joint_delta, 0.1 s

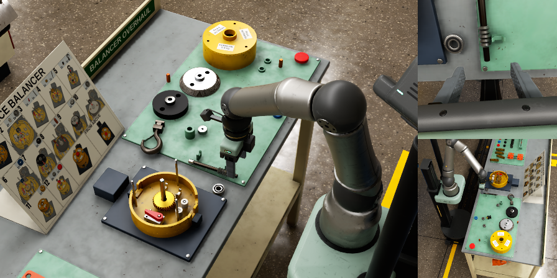R joints -79 20 -90 135 26 50 -30, 359 -12 997, -2 0 -100, 1 -100 0, 64. Torso joints 526. Camera -28 951 2236, 29 -60 -74, -91 -42 -1

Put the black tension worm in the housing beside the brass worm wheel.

R513501514503504493497461
